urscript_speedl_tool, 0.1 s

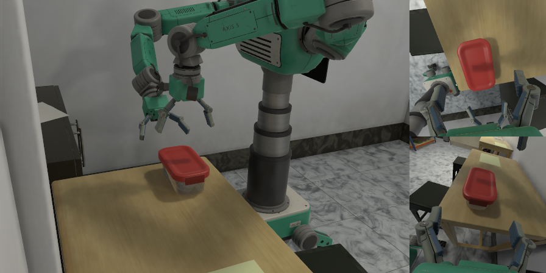R -98 466 1059, 34 50 -80, -92 0 -39, 116. L -37 384 917, -2 100 0, -92 -2 -40, 116. Base. Camera 543, 1 40 92, 100 -3 0

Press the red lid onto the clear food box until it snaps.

halt
